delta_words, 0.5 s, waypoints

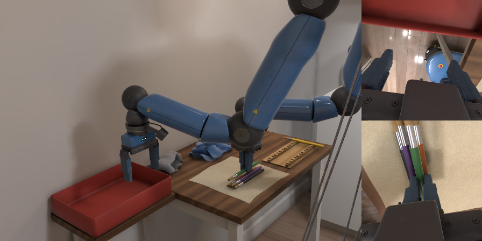R 199 662 1361, 0 100 -1, -73 1 69, 11. L -145 547 1136, 0 100 0, 70 0 72, 94. Base. Camera 702, -2 33 94, 100 5 0

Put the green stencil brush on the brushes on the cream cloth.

R down 4 tipaway 1 open 15 L right 0 B500500500
